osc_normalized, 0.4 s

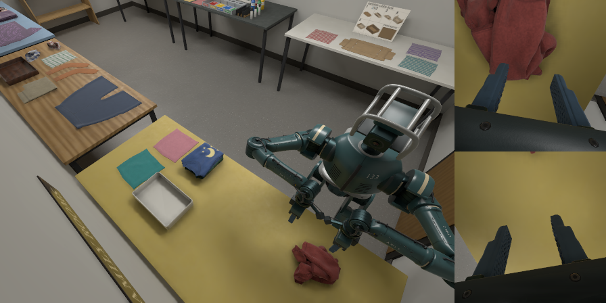R 389 -106 172, 14 0 -99, 99 -1 14, 49. L 385 84 168, 14 0 -99, -99 0 -14, 51. Base. Camera 861 -81 1125, -46 -41 -78, -65 76 -2

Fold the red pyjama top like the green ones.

[0.000, 0.000, 0.000, 0.000, 0.000, 0.000, 0.12, 0.000, 0.000, 0.000, 0.000, 0.000, 0.000, 0.07, 0.007, 0.070, 0.000]
